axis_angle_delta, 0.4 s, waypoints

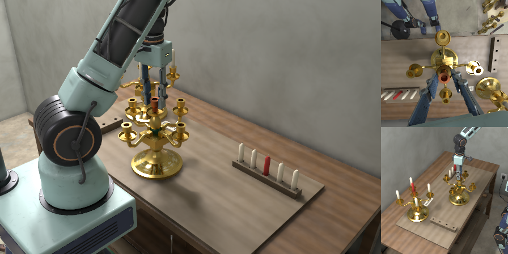R 433 219 1056, 0 0 -100, -22 97 0, 40. Base. Camera -275 -615 1613, 62 60 -51, 70 -71 1

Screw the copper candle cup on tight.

position: 0.0 0.1 0.0; rotation: 0.98 0.02 -0.20 0.5; gripper: 1.9
base: 0.0 0.0 0.0
